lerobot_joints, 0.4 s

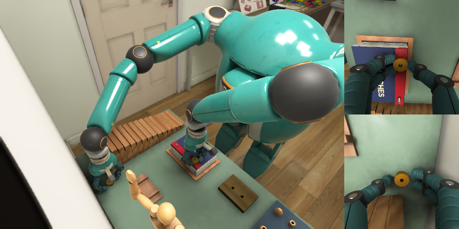R joints 94 29 -101 44 -74 66 -148, 614 -151 777, 1 -2 -100, 100 0 1, 34, tips 0 -26 146, 12 25 147, -12 25 147. L joints 120 28 -115 112 -84 47 100, 343 2 835, -1 0 -100, 100 -1 -1, 19, tips 0 18 146, 12 -18 148, -12 -17 147. Torso joints 464. Base. Camera 678 306 1472, -45 -58 -68, -78 62 -1
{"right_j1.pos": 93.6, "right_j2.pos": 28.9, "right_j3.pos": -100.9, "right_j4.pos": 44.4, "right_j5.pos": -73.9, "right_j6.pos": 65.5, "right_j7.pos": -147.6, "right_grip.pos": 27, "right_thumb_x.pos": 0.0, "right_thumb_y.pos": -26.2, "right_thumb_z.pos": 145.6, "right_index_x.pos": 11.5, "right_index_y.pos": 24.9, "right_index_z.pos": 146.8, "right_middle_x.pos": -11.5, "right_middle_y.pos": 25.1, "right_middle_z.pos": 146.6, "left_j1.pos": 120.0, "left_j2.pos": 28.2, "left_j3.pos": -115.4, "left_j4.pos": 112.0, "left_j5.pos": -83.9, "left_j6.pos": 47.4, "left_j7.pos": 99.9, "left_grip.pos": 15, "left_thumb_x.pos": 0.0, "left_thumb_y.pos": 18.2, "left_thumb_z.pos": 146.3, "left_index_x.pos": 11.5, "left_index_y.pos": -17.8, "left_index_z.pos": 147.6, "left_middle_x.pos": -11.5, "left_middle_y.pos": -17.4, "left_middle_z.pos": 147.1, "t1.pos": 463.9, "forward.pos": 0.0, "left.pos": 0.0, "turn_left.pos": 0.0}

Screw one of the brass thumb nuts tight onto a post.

{"right_j1.pos": 93.6, "right_j2.pos": 29.0, "right_j3.pos": -101.0, "right_j4.pos": 44.8, "right_j5.pos": -74.1, "right_j6.pos": 65.2, "right_j7.pos": -147.3, "right_grip.pos": 28, "right_thumb_x.pos": 0.0, "right_thumb_y.pos": -27.2, "right_thumb_z.pos": 146.1, "right_index_x.pos": 11.5, "right_index_y.pos": 25.7, "right_index_z.pos": 146.1, "right_middle_x.pos": -11.5, "right_middle_y.pos": 24.9, "right_middle_z.pos": 146.7, "left_j1.pos": 118.7, "left_j2.pos": 28.5, "left_j3.pos": -113.5, "left_j4.pos": 112.0, "left_j5.pos": -85.3, "left_j6.pos": 49.6, "left_j7.pos": 58.8, "left_grip.pos": 2, "left_thumb_x.pos": 0.0, "left_thumb_y.pos": 7.7, "left_thumb_z.pos": 141.7, "left_index_x.pos": 11.5, "left_index_y.pos": -7.9, "left_index_z.pos": 144.3, "left_middle_x.pos": -11.5, "left_middle_y.pos": -10.2, "left_middle_z.pos": 144.0, "t1.pos": 463.3, "forward.pos": -0.1, "left.pos": 0.0, "turn_left.pos": 0.0}
